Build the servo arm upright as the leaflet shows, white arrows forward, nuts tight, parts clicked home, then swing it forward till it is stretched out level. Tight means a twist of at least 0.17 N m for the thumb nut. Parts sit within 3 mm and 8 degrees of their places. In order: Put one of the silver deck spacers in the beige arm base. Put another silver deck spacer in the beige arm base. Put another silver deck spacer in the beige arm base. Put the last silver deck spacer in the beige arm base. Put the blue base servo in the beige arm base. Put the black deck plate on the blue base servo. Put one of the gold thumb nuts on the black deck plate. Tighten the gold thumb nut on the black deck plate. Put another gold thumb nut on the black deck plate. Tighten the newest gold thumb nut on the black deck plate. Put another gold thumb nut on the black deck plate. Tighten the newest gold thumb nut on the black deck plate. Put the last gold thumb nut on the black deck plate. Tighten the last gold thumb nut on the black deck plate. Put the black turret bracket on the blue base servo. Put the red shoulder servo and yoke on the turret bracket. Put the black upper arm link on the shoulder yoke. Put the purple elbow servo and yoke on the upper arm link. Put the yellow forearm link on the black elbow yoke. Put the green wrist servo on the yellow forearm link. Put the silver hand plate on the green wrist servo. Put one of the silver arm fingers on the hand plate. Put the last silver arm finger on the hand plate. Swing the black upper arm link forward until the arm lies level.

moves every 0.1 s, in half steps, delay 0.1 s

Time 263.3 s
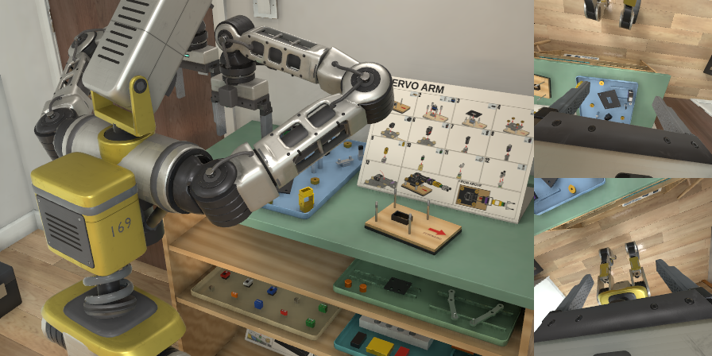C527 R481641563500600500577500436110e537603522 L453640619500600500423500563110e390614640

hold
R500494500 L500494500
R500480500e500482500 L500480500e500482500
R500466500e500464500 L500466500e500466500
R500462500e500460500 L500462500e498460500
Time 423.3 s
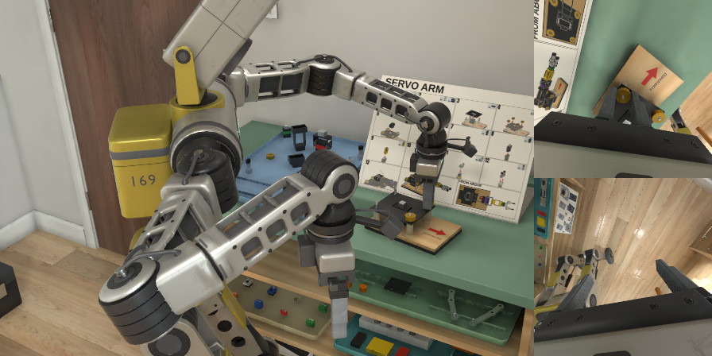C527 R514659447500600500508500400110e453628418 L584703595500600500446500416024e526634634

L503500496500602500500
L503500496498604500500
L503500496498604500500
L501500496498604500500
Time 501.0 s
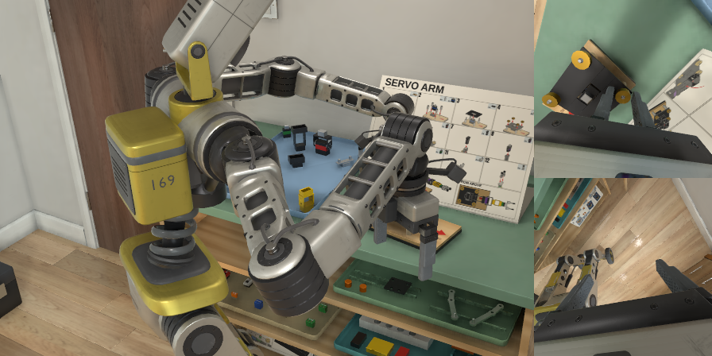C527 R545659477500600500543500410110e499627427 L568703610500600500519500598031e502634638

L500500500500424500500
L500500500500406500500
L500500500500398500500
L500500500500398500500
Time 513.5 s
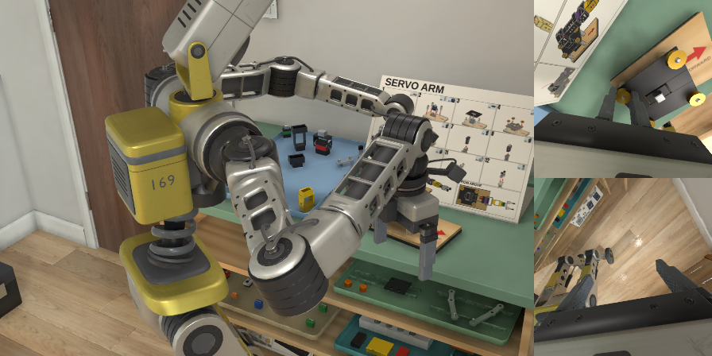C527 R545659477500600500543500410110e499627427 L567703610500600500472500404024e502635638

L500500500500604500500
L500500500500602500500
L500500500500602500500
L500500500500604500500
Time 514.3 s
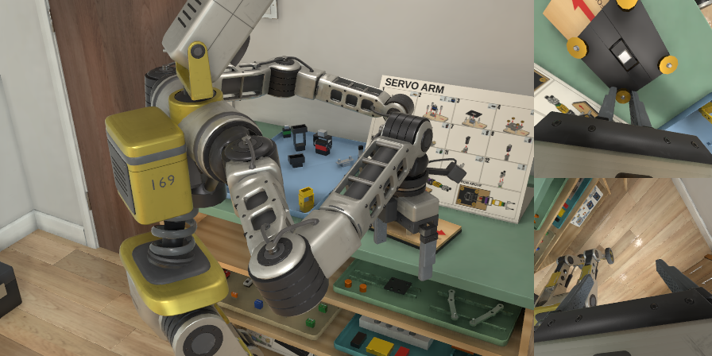C527 R545659477500600500543500410110e499627427 L567703610500600500404500529024e502635638

L500500500500604500500
L500500500500602500500
L500500500500602500500
L500500500500604500500
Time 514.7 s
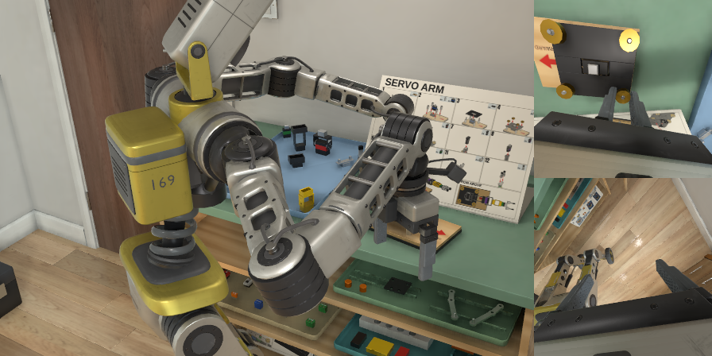C527 R545659477500600500543500410110e499627427 L567703610500600500453500588024e502635638

L500500500500604500500
L500500500500586500500
L500500500500558500500
L500500500500532500500
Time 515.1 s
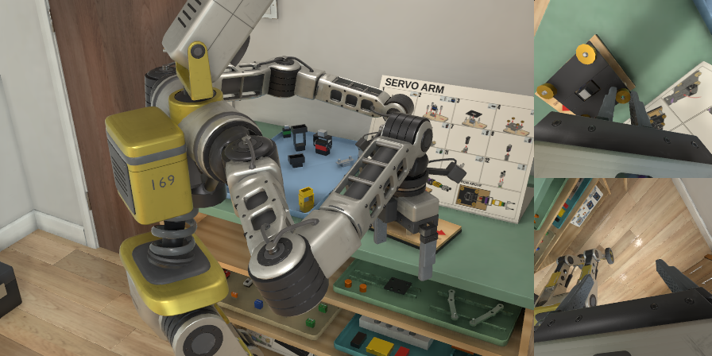C527 R545659477500600500543500410110e499627427 L567704610500600500511500599023e502635638

hold
L500500500500502500515
L500500500500500500508
hold
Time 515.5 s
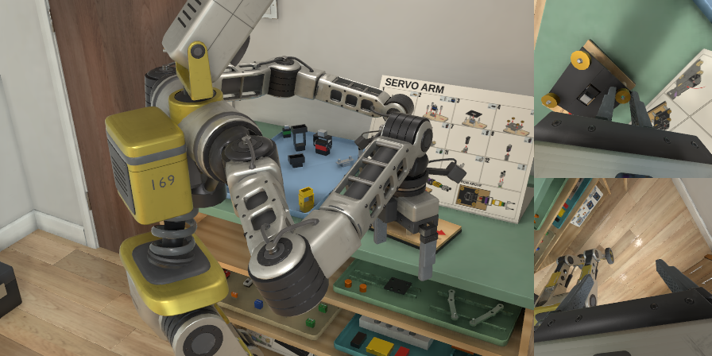C527 R545659477500600500543500410110e499627427 L567704610500600500520500598031e502635638

hold
L500500500500486500500
L500500500500462500500
L500500500500436500500
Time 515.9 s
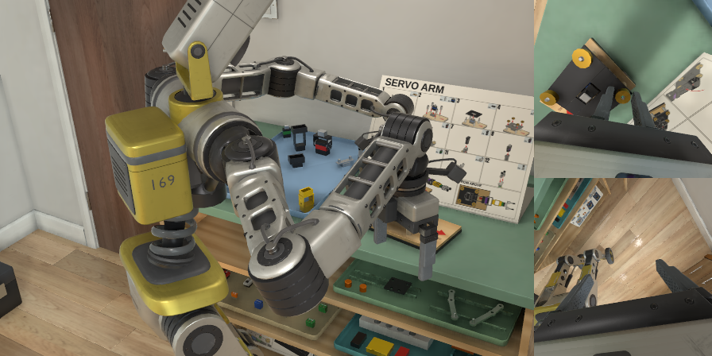C527 R545659477500600500543500410110e499627427 L567704610500600500512500599031e502635638

L500500500500414500500
L500500500500402500500
L500500500500398500500
L500500500500396500500
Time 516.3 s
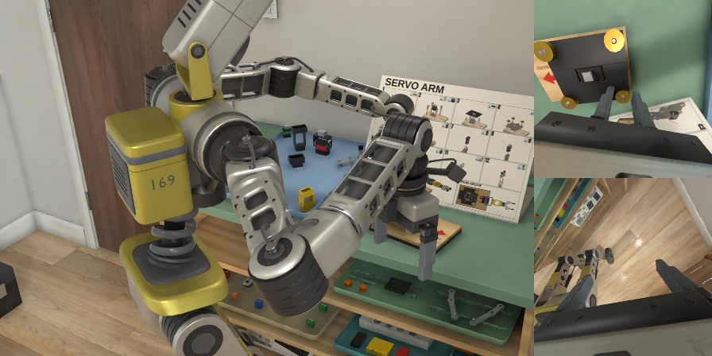C527 R545659477500600500543500410110e499627427 L568703610500600500439500580031e502635638

L500500500500396500500
L500500500500396500500e500494500
L500500498498398500500
L500500498500398500500
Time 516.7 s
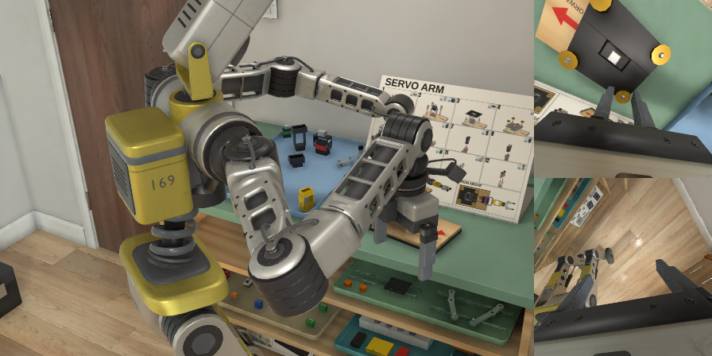C527 R545659477500600500543500410110e499627427 L568703610500600500401500513031e502634638

L500500500500396500500
L500500500500396500500
L500500500500398500500
L500500500500398500500
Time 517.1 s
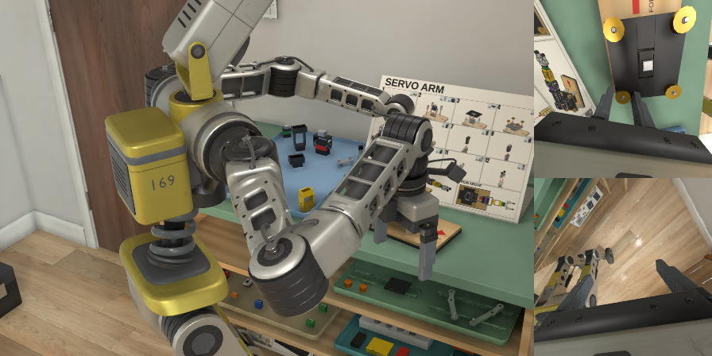C527 R545659477500600500543500410110e499627427 L568704610500600500421500438031e502635638

L500500500500396500500
L500500502500396500500
L500500502500398500500
L500500500500398500500
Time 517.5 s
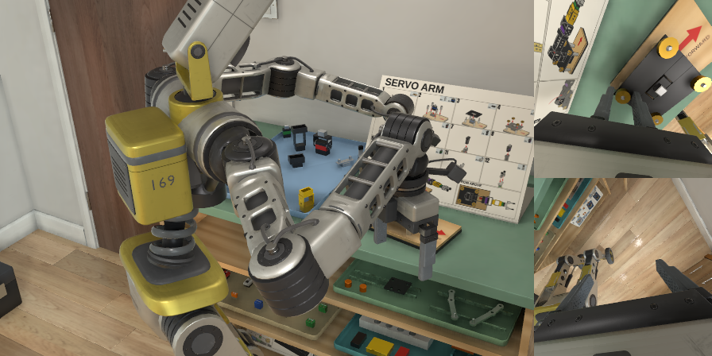C527 R545659477500600500543500410110e499627427 L568704610500600500489500401031e502635638

L500500500500396500500
L500500500500396500500
L500500500500398500500
L500500500500398500500
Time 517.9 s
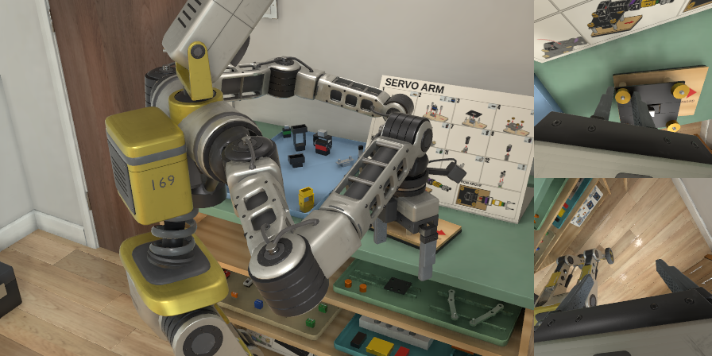C527 R545659477500600500543500410110e499627427 L568703610500600500563499422031e502635638

L500500500500396500500
L500500500500396500500
L498500500500398500500e504494499
L498500500500398502500
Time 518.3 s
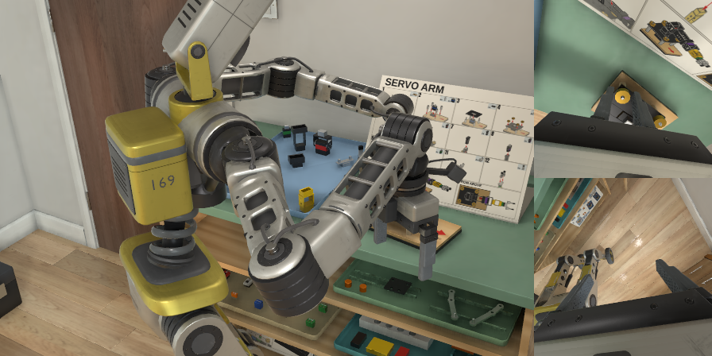C527 R545659477500600500543500410110e499627427 L567704610500600500600500490031e502635638

L500500500500396500500
L502500500500412500500
L500500500500442500500
L500500500500470500500
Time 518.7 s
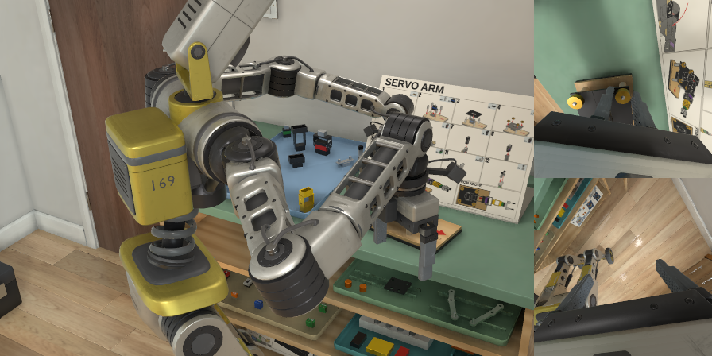C527 R545659477500600500543500410110e499627427 L567704610500600500586500551031e502634638

hold
L500500500500498500500
hold
hold
L500500500500500500483
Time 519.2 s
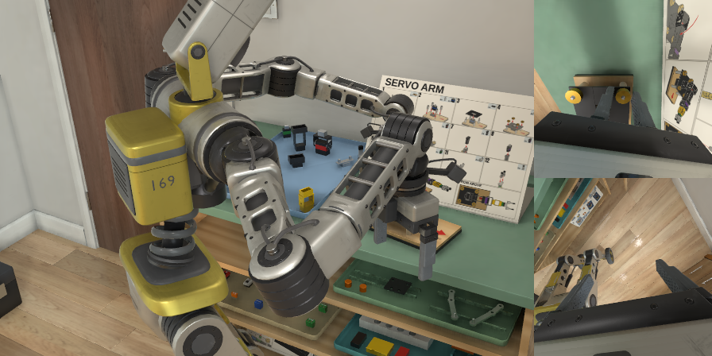C527 R545659477500600500543500410110e499627427 L567704610500600500583500556031e502634638

hold
hold
L500500500
L500500500500514500500
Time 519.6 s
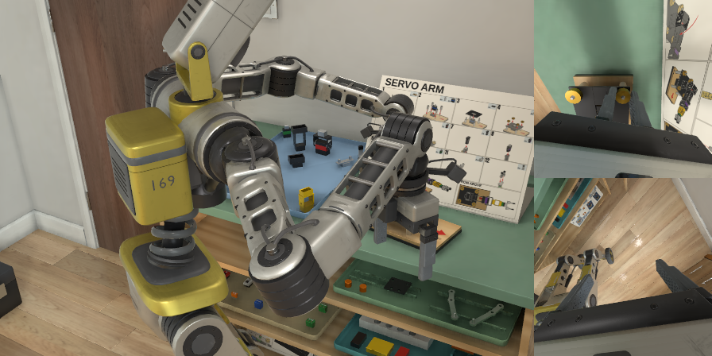C527 R545659477500600500543500410110e499627427 L567704610500600500583500556024e502634638

L500500500500538500500
L500500500500564500500
L500500500500586500500
L500500500500596500500
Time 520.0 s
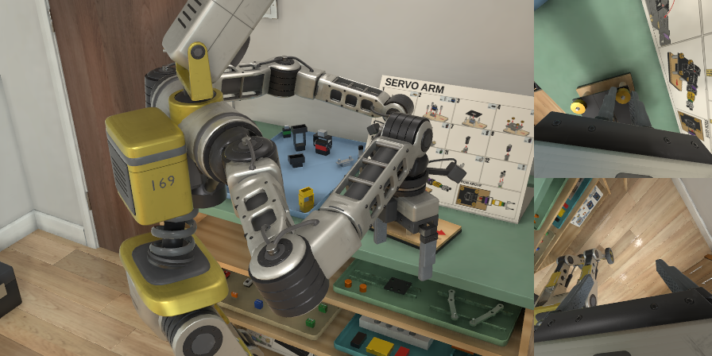C527 R545659477500600500543500410110e499627427 L567704610500600500599500513024e502634638

L500500500500600500500
L500500500500602500500
L500500500500602500500
L500500500500600500500
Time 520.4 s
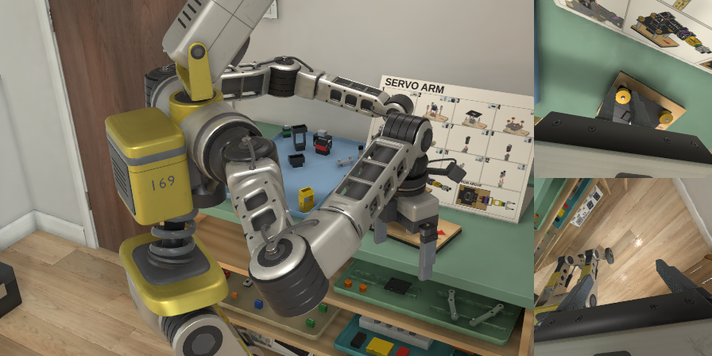C527 R545659477500600500543500410110e499627427 L567704610500600500580500440024e502635638

L500500500500600500500
L500500500500602500500
L500500500500602500500
L500500500500600500500
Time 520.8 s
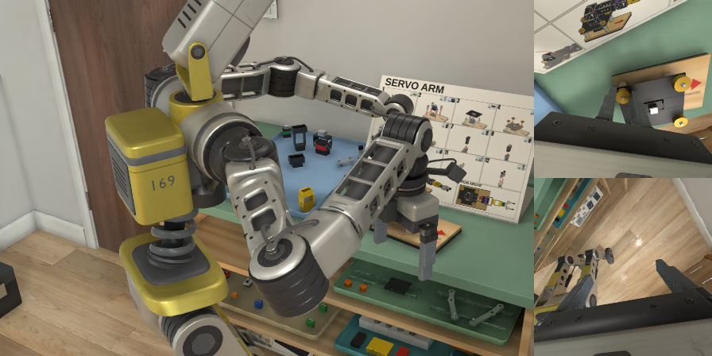C527 R545659477500600500543500410110e499627427 L567704610500600500515500401024e502635638

L500500500500600500500
L500500500500602500500
L500500500500602500500
L500500500500602500500
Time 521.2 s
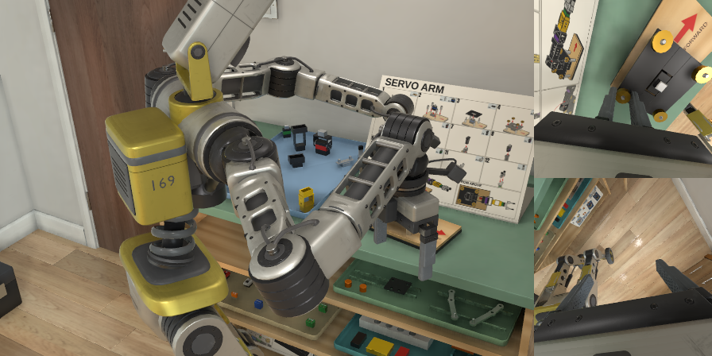C527 R545659477500600500543500410110e499627427 L567704610500600500442500419024e502635638

L500500500500600500500
L500500500500600500500
L500500500500602500500
L500500500500602500500
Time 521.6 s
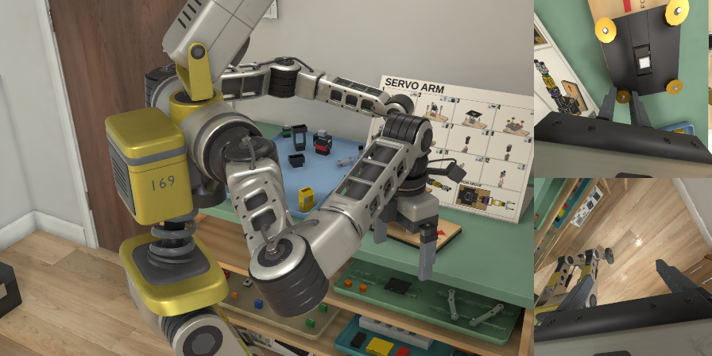C527 R545659477500600500543500410110e499627427 L567704610500600500401500483024e502635638

L500500500500602500500
L500500500500586500500
L500500500500558500500
L500500500500532500504
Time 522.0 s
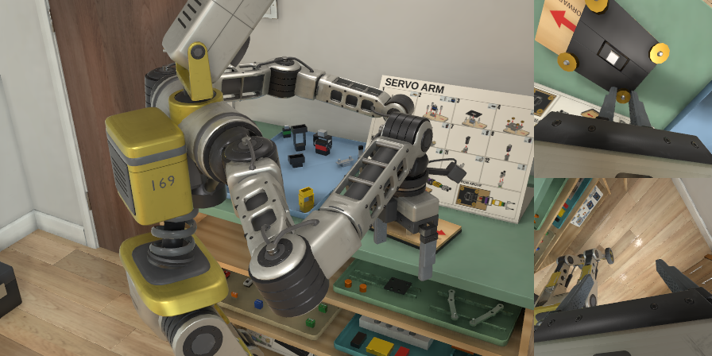C527 R545659477500600500543500410110e499627427 L567704610500600500410500543022e502635638

L500500500500514500500
hold
hold
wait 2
L500500498500502500515
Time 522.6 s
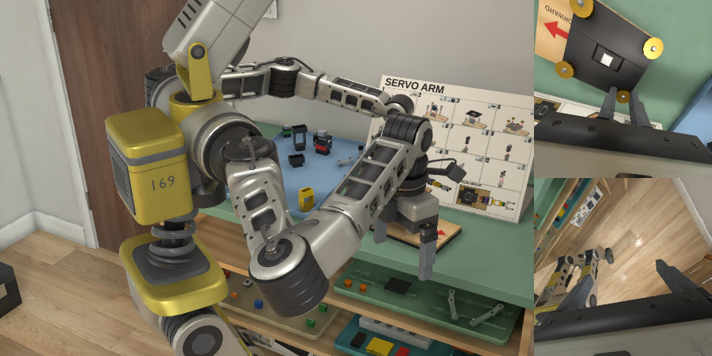C527 R545659477500600500543500410110e499627427 L568704610500600500412500547022e502635638

hold
L500500500
hold
L500494502
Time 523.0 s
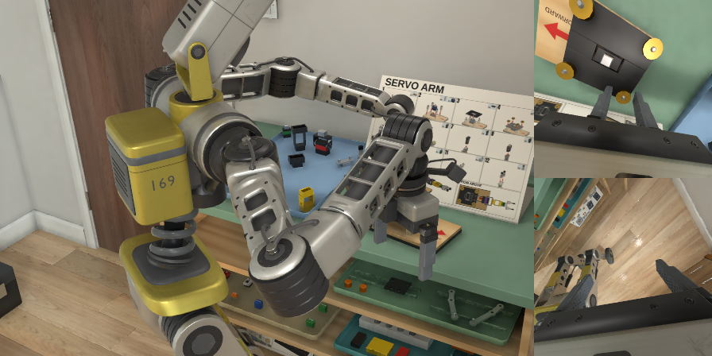C527 R545659477500600500543500410110e499627427 L568704610500600500412500548037e502635638

L500482502
L493466507500498500500
L485454518500494500500
L470462538500490500500
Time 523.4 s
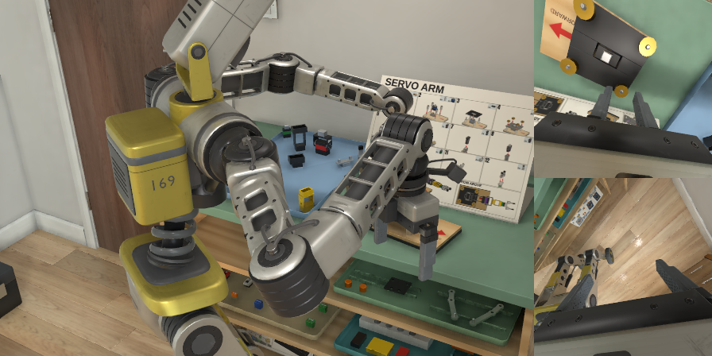C527 R545659477500600500543500410110e499627427 L566697612500600500411500546037e501631641

L455482558500484500500
L445498571500480502522
L440502578500480502500e438490565
L438504580500478500500e430490564
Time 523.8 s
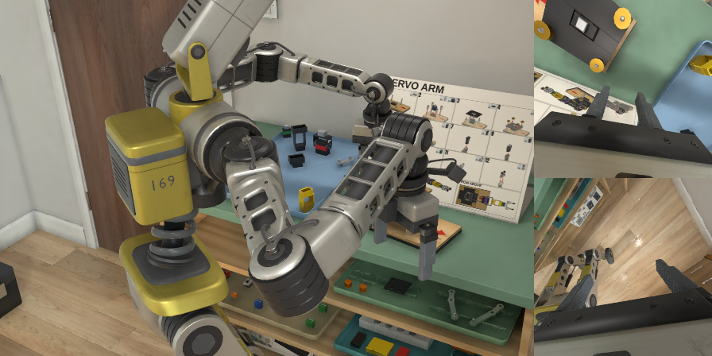C527 R545659477500600500543500410110e499627427 L556695625500600500406500535059e493629652

L438504578500478500500e431492556
L438504578500478502500
L439504580500478502500
L439502580500478500500
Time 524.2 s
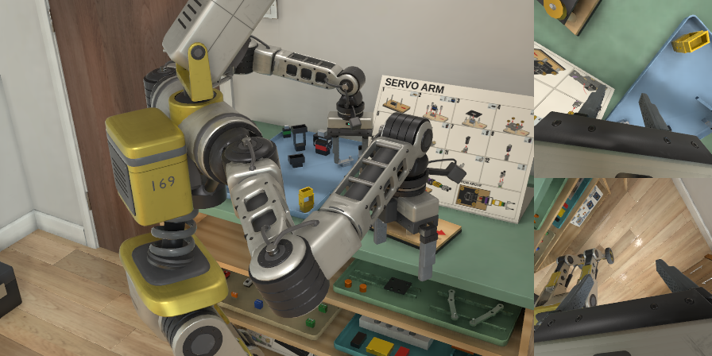C527 R545659477500600500543500410110e499628427 L540696645500600500401500517059e473628667

L438502578500478500500
L438504578500480500500
L439506580500480502500
L439512580500478502500
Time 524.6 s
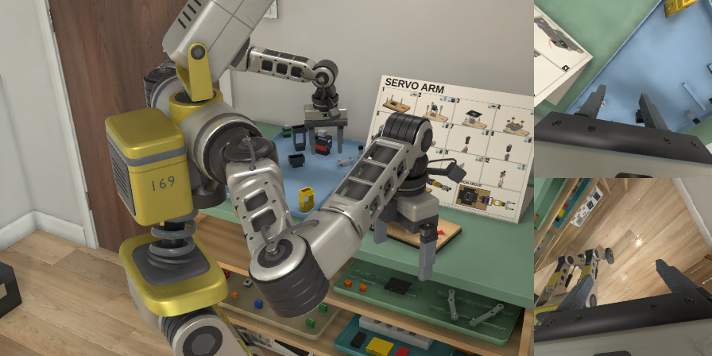C527 R545659477500600500543500410110e499628427 L526696662500600500400500501059e456628673

L440518578500478500500
L443522572500480500500
L450520563500482500500
L462520549500486500500
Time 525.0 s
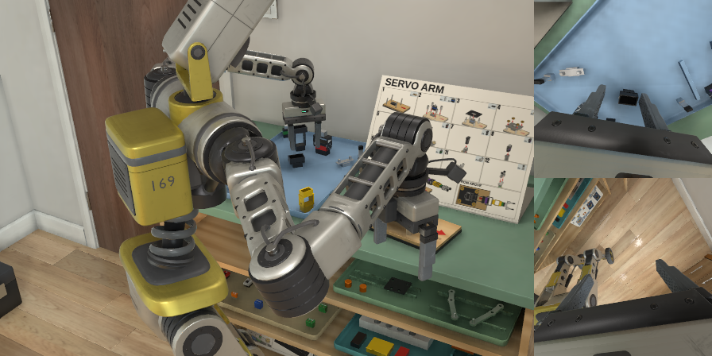C527 R545659477500600500543500410110e499628427 L514701678500600499401500485059e443629675

L475520531502492500500e482496501
L487516516502496500500
L495512507
L498512502
